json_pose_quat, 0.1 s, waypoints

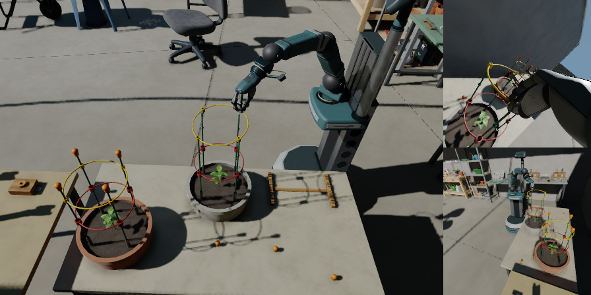R 600 458 1144, 14 22 -97, 82 52 24, 6, tips 15 35 124, 24 55 125, 7 58 126. Base. Camera 721 1425 1911, -3 -70 -71, -100 3 2
{"arm": {"position": [0.600, 0.458, 1.144], "rotation": [0.010, 0.473, 0.871, 0.131], "gripper": 0.006, "thumb": [0.015, 0.035, 0.124], "index": [0.024, 0.055, 0.125], "middle": [0.007, 0.058, 0.126]}, "base": [0.000, 0.000, 0.000]}

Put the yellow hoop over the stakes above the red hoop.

{"arm": {"position": [0.601, 0.452, 1.144], "rotation": [0.010, 0.470, 0.872, 0.134], "gripper": 0.000, "thumb": [0.014, 0.044, 0.121], "index": [0.022, 0.050, 0.123], "middle": [0.006, 0.050, 0.122]}, "base": [-0.001, 0.000, -0.001]}
